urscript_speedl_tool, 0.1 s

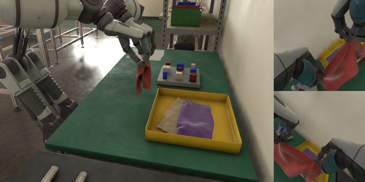R -1 276 743, 20 98 -4, 98 -20 -5, 0, tips 21 67 148, 32 80 154, 6 67 151. L 41 305 922, 20 98 -5, -90 21 39, 0, tips 21 -47 154, 30 -63 155, 6 -60 154. Base. Camera 1303, 0 47 88, 100 0 0

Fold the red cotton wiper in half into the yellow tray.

speedl(in_tool([-0.091, 0.089, 0.030, -0.11, -0.03, 0.00]), a=5) # right
rq_move(255) # right
set_thumb([0.000, 0.000, 0.000]) # right
set_index([0.000, 0.000, 0.000]) # right
set_middle([0.000, 0.000, 0.000]) # right
speedl(in_tool([0.049, -0.125, 0.021, 0.07, -0.03, -0.04]), a=5) # left
rq_move(255) # left
set_thumb([0.000, 0.000, 0.000]) # left
set_index([0.000, 0.000, 0.000]) # left
set_middle([0.000, 0.000, 0.000]) # left
set_base([0.000, 0.000, 0.00])
